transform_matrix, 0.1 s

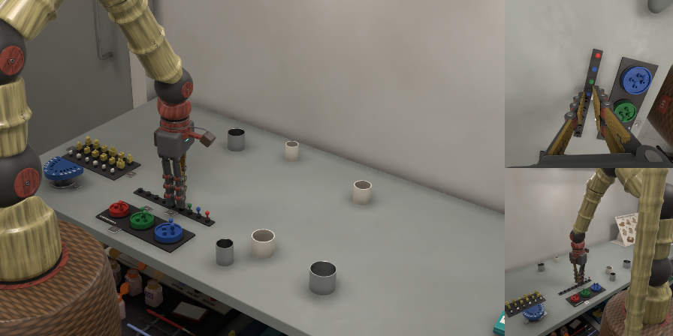R 472 -20 41, -1 0 -100, -97 -23 1, 17. Base. Camera -763 -1096 1063, 71 50 -50, 58 -82 0
matrix: 0.233 -0.972 -0.008 0.472 -0.972 -0.233 0.001 -0.020 -0.003 0.008 -1.000 0.041; gripper: 0.017
base: 0.000 0.000 0.000

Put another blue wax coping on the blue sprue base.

matrix: 0.233 -0.972 -0.007 0.472 -0.972 -0.233 0.001 -0.019 -0.002 0.007 -1.000 0.041; gripper: 0.007
